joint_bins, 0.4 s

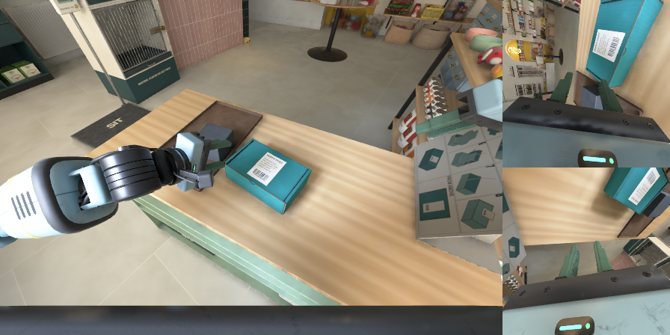R joints 151 80 -111 113 -81 66 33, 512 -379 283, 46 28 -84, -6 96 28, 28. L joints 85 46 -66 130 31 -56 -44, 517 72 202, 68 -55 -49, -37 31 -87, 50. Torso joints 391. Base. Head 0 50. Camera 197 0 539, 64 0 -77, 0 -100 0

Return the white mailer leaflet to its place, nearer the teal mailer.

129 156 146 100 134 146 119 65 129 130 129 128 131 130 126 116 128 128 128 128 128 128
